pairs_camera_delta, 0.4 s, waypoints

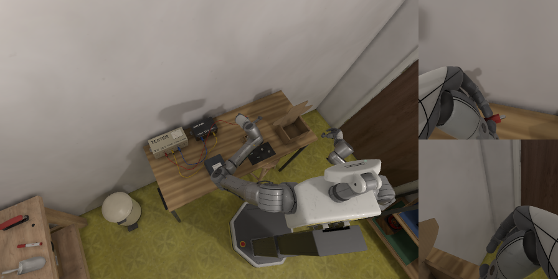R 764 -48 1518, -43 -18 88, 80 -52 28, 9, tips 17 33 123, 18 69 124, 7 47 80, -11 43 71. L 245 -147 1581, 34 -10 94, 80 55 -23, 0, tips 18 -38 122, 20 -59 123, 7 -48 68, -11 -46 60. Base. Camera 1521, 4 -43 -90

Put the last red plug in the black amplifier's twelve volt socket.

R: position x=+0 y=+0 z=+0 rotation rx=+0.0 ry=+0.1 rz=+0.0 grip=-1 thumb thumb_x=+0 thumb_y=-1 thumb_z=+0 index index_x=+0 index_y=+0 index_z=-1 middle middle_x=+0 middle_y=+0 middle_z=-1 ring ring_x=+0 ring_y=+1 ring_z=+0 | L: position x=-44 y=+62 z=-61 rotation rx=-0.5 ry=-9.4 rz=-19.6 thumb thumb_x=+1 thumb_y=-23 thumb_z=-10 index index_x=+3 index_y=+19 index_z=-12 middle middle_x=+0 middle_y=+0 middle_z=+0 ring ring_x=+0 ring_y=+0 ring_z=+0 | base forward=+0 left=+0 turn_left=+0.0
